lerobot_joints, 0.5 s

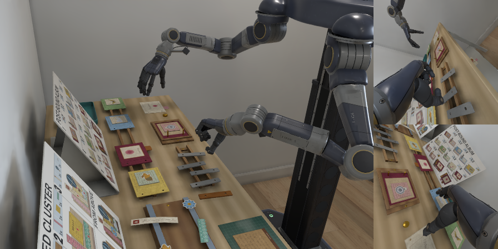R joints 76 64 -74 86 84 -70 -39, 509 -358 140, 4 -2 -100, 76 65 2, 96, tips 15 -12 123, 21 106 124, 4 106 125, -13 107 122, -28 104 102. L joints 69 38 -101 109 58 -46 -61, 441 43 74, 50 -16 -85, -4 98 -21, 20, tips 17 -22 107, 17 -71 107, 6 -44 74, -10 -40 66, -21 -39 60. Torso joints 591. Base. Camera 823 950 639, -30 -85 -44, -95 31 4
{"right_j1.pos": 75.7, "right_j2.pos": 63.9, "right_j3.pos": -74.1, "right_j4.pos": 85.6, "right_j5.pos": 83.6, "right_j6.pos": -70.0, "right_j7.pos": -39.4, "right_grip.pos": 100, "right_thumb_x.pos": 14.9, "right_thumb_y.pos": -12.0, "right_thumb_z.pos": 123.1, "right_index_x.pos": 21.1, "right_index_y.pos": 105.7, "right_index_z.pos": 124.2, "right_middle_x.pos": 4.0, "right_middle_y.pos": 106.3, "right_middle_z.pos": 125.3, "right_ring_x.pos": -12.5, "right_ring_y.pos": 106.7, "right_ring_z.pos": 121.6, "right_little_x.pos": -28.1, "right_little_y.pos": 104.4, "right_little_z.pos": 102.2, "left_j1.pos": 69.4, "left_j2.pos": 37.7, "left_j3.pos": -101.2, "left_j4.pos": 109.3, "left_j5.pos": 58.5, "left_j6.pos": -45.6, "left_j7.pos": -61.1, "left_grip.pos": 21, "left_thumb_x.pos": 17.0, "left_thumb_y.pos": -22.2, "left_thumb_z.pos": 106.6, "left_index_x.pos": 16.8, "left_index_y.pos": -71.2, "left_index_z.pos": 107.4, "left_middle_x.pos": 6.2, "left_middle_y.pos": -43.7, "left_middle_z.pos": 74.0, "left_ring_x.pos": -9.8, "left_ring_y.pos": -40.0, "left_ring_z.pos": 66.0, "left_little_x.pos": -21.2, "left_little_y.pos": -39.0, "left_little_z.pos": 59.8, "t1.pos": 590.6, "forward.pos": 0.0, "left.pos": 0.0, "turn_left.pos": 0.0}

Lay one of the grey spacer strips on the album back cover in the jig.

{"right_j1.pos": 75.9, "right_j2.pos": 63.8, "right_j3.pos": -74.1, "right_j4.pos": 85.8, "right_j5.pos": 83.6, "right_j6.pos": -70.0, "right_j7.pos": -39.4, "right_grip.pos": 100, "right_thumb_x.pos": 14.9, "right_thumb_y.pos": -12.0, "right_thumb_z.pos": 123.1, "right_index_x.pos": 21.1, "right_index_y.pos": 105.6, "right_index_z.pos": 124.3, "right_middle_x.pos": 3.9, "right_middle_y.pos": 106.3, "right_middle_z.pos": 125.3, "right_ring_x.pos": -12.6, "right_ring_y.pos": 106.7, "right_ring_z.pos": 121.6, "right_little_x.pos": -28.2, "right_little_y.pos": 104.3, "right_little_z.pos": 102.2, "left_j1.pos": 69.7, "left_j2.pos": 37.7, "left_j3.pos": -101.4, "left_j4.pos": 109.6, "left_j5.pos": 58.3, "left_j6.pos": -45.7, "left_j7.pos": -61.0, "left_grip.pos": 21, "left_thumb_x.pos": 17.2, "left_thumb_y.pos": -22.5, "left_thumb_z.pos": 106.3, "left_index_x.pos": 16.8, "left_index_y.pos": -71.4, "left_index_z.pos": 107.5, "left_middle_x.pos": 5.9, "left_middle_y.pos": -43.7, "left_middle_z.pos": 74.0, "left_ring_x.pos": -9.9, "left_ring_y.pos": -40.1, "left_ring_z.pos": 66.4, "left_little_x.pos": -20.9, "left_little_y.pos": -39.0, "left_little_z.pos": 60.1, "t1.pos": 590.7, "forward.pos": 28.5, "left.pos": 10.4, "turn_left.pos": 1.2}
